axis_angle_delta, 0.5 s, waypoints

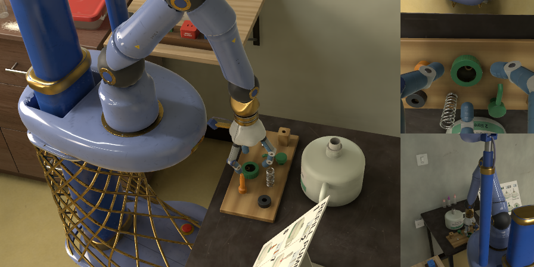R 345 97 62, 3 0 -100, 27 96 1, 63, tips 0 -40 147, 35 20 146, -34 20 146. Base. Camera 932 -885 1328, -42 56 -71, 85 53 -9

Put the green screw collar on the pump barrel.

position: -0.1 0.0 -0.4; rotation: -0.12 0.63 0.77 3.2; thumb: 0.0 0.0 0.0; index: 0.0 0.0 0.0; middle: 0.1 -0.1 0.0
